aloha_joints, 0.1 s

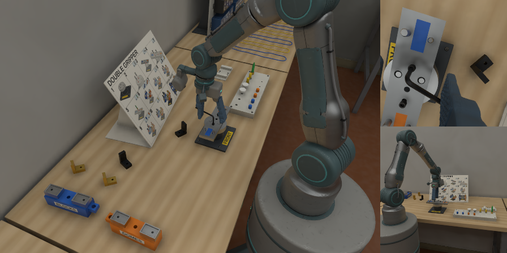R joints 10 18 120 1 42 67, 468 -77 971, 0 1 -100, 98 22 0, 72. Torso joints 174. Base. Camera 10 661 1695, 42 -61 -67, -81 -59 3
[0.179, 0.314, 2.099, 0.010, 0.729, 1.164, 0.80, 0.174, 0.000, 0.000, 0.000]

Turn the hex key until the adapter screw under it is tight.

[0.288, 0.298, 2.122, 0.007, 0.716, 1.057, 0.80, 0.174, 0.000, 0.000, 0.000]
